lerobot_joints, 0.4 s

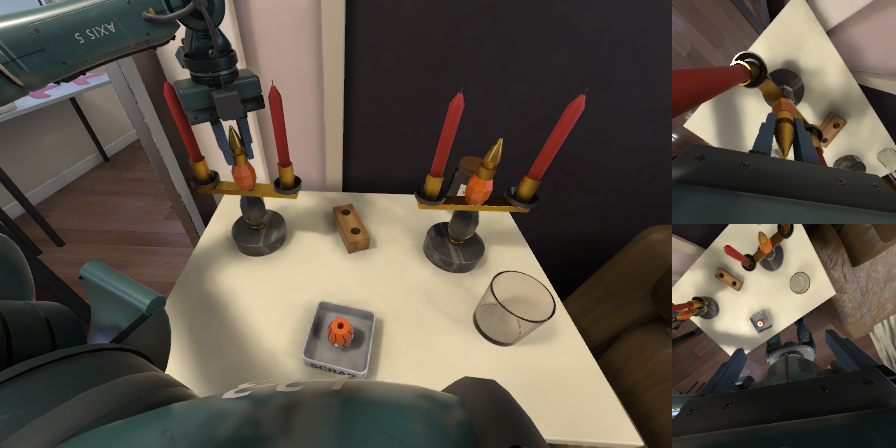R joints 157 7 -115 65 155 -109 53, 348 -36 492, 0 0 -100, 0 -100 0, 110. L joints 121 72 -105 105 -77 100 91, 408 368 210, 1 0 -100, 84 -54 1, 24. Torso joints 494. Base. Head 26 45. Camera 101 34 457, 64 31 -70, 43 -90 0
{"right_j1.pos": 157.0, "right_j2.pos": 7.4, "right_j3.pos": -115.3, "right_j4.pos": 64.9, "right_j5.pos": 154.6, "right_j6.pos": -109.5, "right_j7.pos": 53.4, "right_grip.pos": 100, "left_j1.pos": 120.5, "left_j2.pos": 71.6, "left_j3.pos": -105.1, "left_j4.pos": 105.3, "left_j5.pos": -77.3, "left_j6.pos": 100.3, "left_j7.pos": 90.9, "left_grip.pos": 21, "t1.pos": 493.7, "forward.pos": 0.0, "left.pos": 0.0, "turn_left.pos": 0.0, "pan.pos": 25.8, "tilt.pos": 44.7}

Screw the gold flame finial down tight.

{"right_j1.pos": 156.7, "right_j2.pos": 6.9, "right_j3.pos": -115.4, "right_j4.pos": 63.9, "right_j5.pos": 154.5, "right_j6.pos": -110.0, "right_j7.pos": 53.1, "right_grip.pos": 100, "left_j1.pos": 118.9, "left_j2.pos": 71.9, "left_j3.pos": -105.1, "left_j4.pos": 105.9, "left_j5.pos": -78.1, "left_j6.pos": 99.2, "left_j7.pos": 41.7, "left_grip.pos": 12, "t1.pos": 492.0, "forward.pos": -0.2, "left.pos": 0.0, "turn_left.pos": 0.0, "pan.pos": 25.8, "tilt.pos": 44.7}
